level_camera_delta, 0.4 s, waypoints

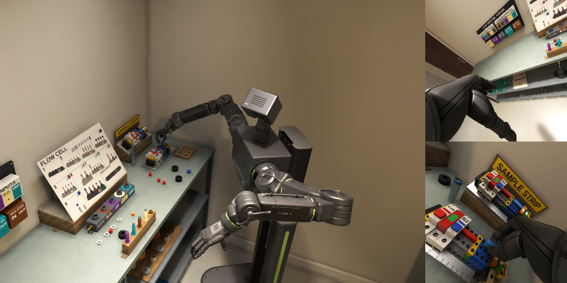R -220 1099 1868, -1 100 0, -94 -1 35, 3, tips 13 32 104, 20 48 105, 5 48 105, -9 36 47, -18 35 43. L 60 842 798, 0 100 0, 98 0 21, 81, tips 13 10 103, 18 -89 104, 3 -90 105, -11 -90 102, -24 -88 86. Base. Camera 1193, 4 49 87, 100 -8 0

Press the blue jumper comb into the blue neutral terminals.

R501513500500501500497t502518493i498492496m499491496r501499501l500500500 L501500500 B500500500
